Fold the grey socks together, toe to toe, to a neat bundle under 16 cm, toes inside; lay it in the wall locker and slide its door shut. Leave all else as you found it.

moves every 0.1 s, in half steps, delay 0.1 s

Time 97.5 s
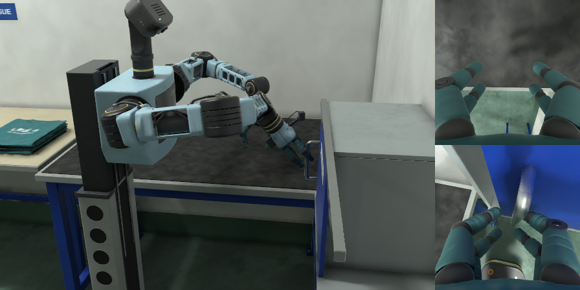C522 R563640565564577501502500400020t518484631i519520632m481517631r481483631e499581495 L534659644500600500598500482069t519543631i519457631m481457631r481543631e481594699

R499496548i500490497
R497496532i500490496
Ri500490496
Ri500490496
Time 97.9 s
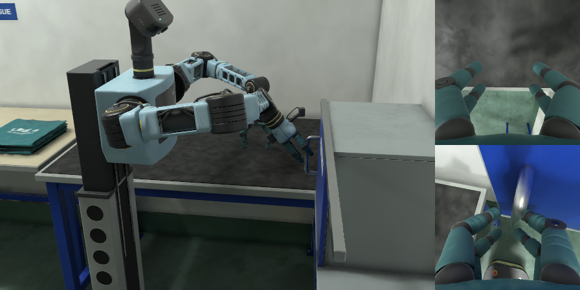C522 R564640573564577502502500400018t518484631i519518632m481517631r481483631e502582502 L534659644500600500598500482069t519543631i519457631m481457631r481543631e481594699

hold
Ri500489496
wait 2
R492496504
R492496506
R492496510i500489495
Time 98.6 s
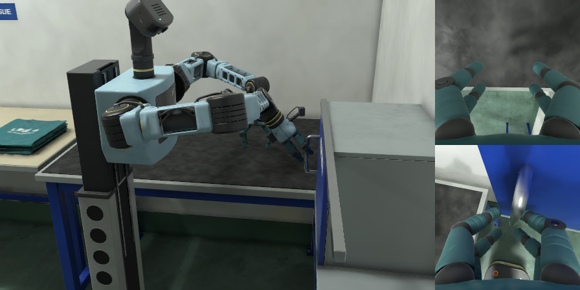C522 R564640575564577502502500400017t518484631i519517632m481517631r481483631e502582503 L534659643500600500598500482069t519543631i519457631m481457631r481543631e481594699

R492496512
R492496512
R492496512
R492496514i500488495
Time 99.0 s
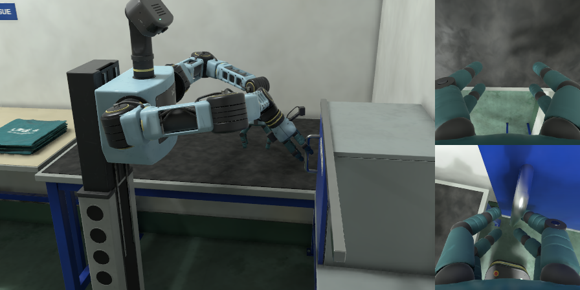C522 R565640576564577502502500400019t518484631i519519631m481517631r481483631e502582505 L534659643500600500598500482069t519543631i519457631m481457631r481543631e481594699

R494496514i500487495
R494498498i500485495
Ri500484494
Ri500483494
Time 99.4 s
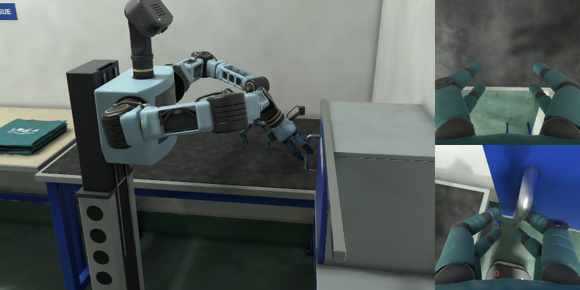C522 R565640576564577502502500400021t518484631i519521632m481517631r481483631e503582505 L534659643500600500598500482069t519543631i519457631m481457631r481543631e481594699

R494496500i500484494
R492496502
Ri500485494
R490496502t500491500i500493496m500508500r500492500
R490496500t500479500i500508498m500520500r500480500
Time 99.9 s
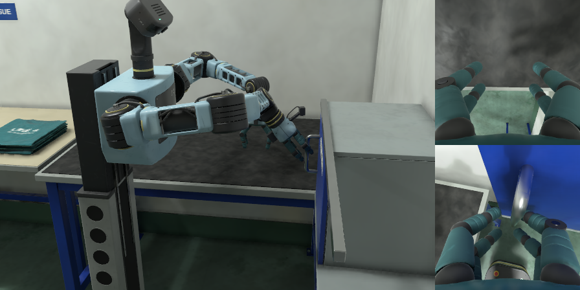C522 R565640576564576502502501400019t518482631i519518631m481518631r481482631e502582504 L534659643500600500598500482069t519543631i519457631m481457631r481543631e481594699

R484494498t500475500i500518499m500525500r500475500
R470488497i500521499
R454482495i500519499
R434474493i500512501
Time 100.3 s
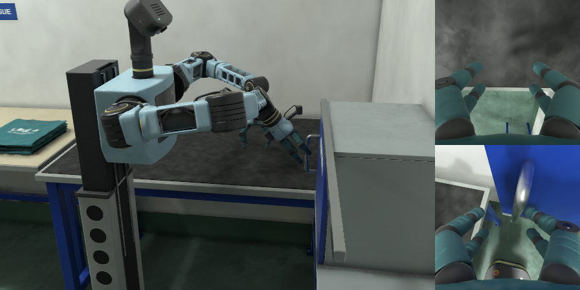C522 R562639576565576502503500400059t518459631i519534630m481540631r481460632e502582504 L533659644500600500598500482069t519543631i519457631m481457631r481543631e481594699

R416470490i500506501
R397466476
R389464462
R395468446
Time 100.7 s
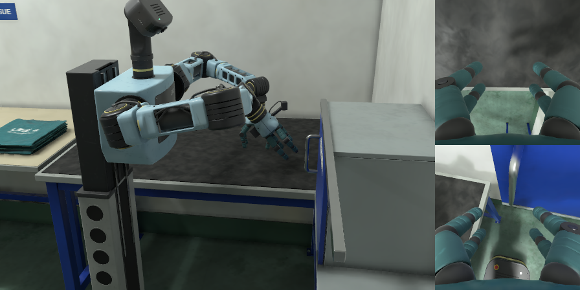C522 R549634574565576502503501400069t518457631i519543631m481542631r481458631e500578500 L534659644500600500598500482069t519543631i519457631m481457631r481543631e482594699

R409474440
R427482441498502502500
R445486453
R465492471
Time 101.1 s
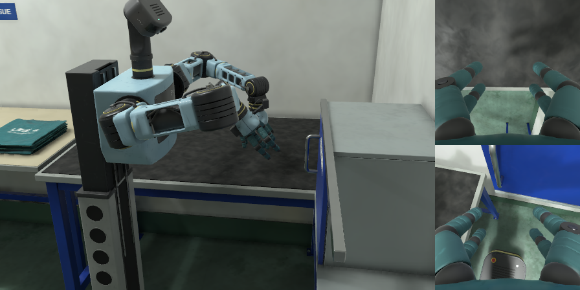C522 R535630565565576502503501400070t518457631i519543631m481542631r481458631e496575490 L533659643500600500598500482069t519543631i519457631m481457631r481543631e482594699

hold
hold
hold
hold
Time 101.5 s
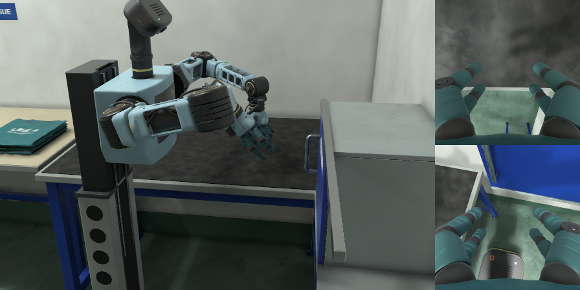C522 R532629563565576502502500400070t518457631i519543631m481542631r481458631e494574487 L534659644500600500598500482069t519543631i519457631m481457631r481543631e482594699

R496498498
hold
hold
hold
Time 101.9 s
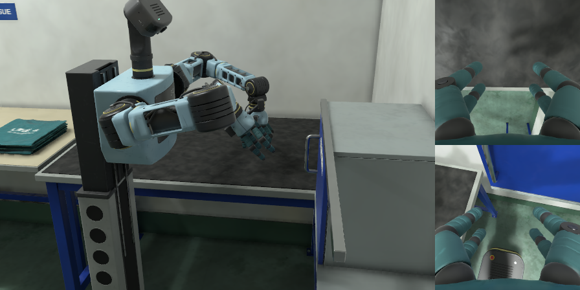C522 R532629563564577501502500400070t518457631i519543631m481542631r481458631e494574487 L534659644500600500598500482069t519543631i519457631m481457631r481543631e482594699

hold
hold
hold
hold
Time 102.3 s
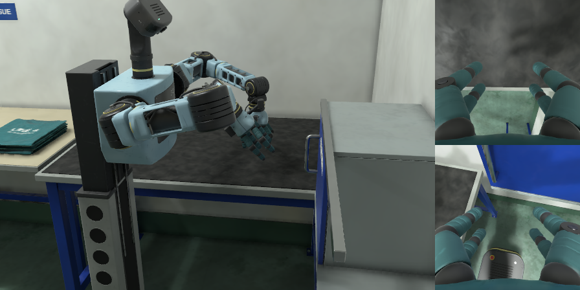C522 R532629563564577501502500400070t518457631i519543631m481542631r481458631e494574487 L534659644500600500598500482069t519543631i519457631m481457631r481543631e482594699

done
